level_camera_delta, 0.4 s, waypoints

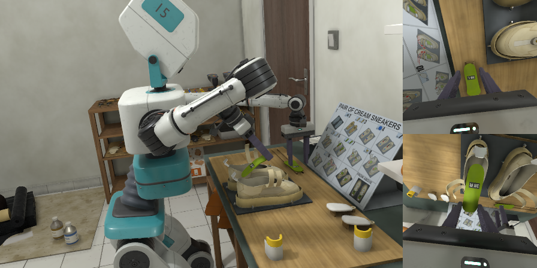R 183 434 1127, 58 81 8, -14 0 99, 48. L 358 575 1364, 0 100 1, -99 0 -14, 57. Base. Camera 635, -3 29 96, 99 10 0

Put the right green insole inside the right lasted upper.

R496543499502499500499 L501523501 B500500500
